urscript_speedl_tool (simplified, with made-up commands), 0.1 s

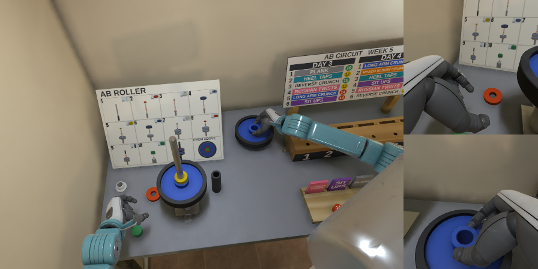R 163 824 691, -59 80 12, 20 0 98, 24, tips 15 18 124, 14 70 125, 7 44 63. L -229 771 348, 44 81 39, 67 0 -75, 29, tips 15 -16 124, 15 -77 125, 7 -43 74. Base. Camera 1683, -4 78 63, 100 5 0

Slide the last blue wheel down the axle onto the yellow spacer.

right: speedl(in_tool([0.143, -0.087, -0.152, 0.29, 0.00, -0.40]), a=5)
right: rq_move(232)
right: set_thumb([0.000, 0.000, 0.000])
right: set_index([0.000, 0.000, 0.000])
right: set_middle([0.000, 0.000, 0.000])
left: speedl(in_tool([0.002, 0.004, -0.003, 0.00, 0.00, 0.00]), a=5)
left: rq_move(176)
left: set_thumb([0.000, 0.000, 0.000])
left: set_index([0.000, 0.000, 0.000])
left: set_middle([0.000, 0.000, 0.000])
set_base([0.000, 0.000, 0.00])
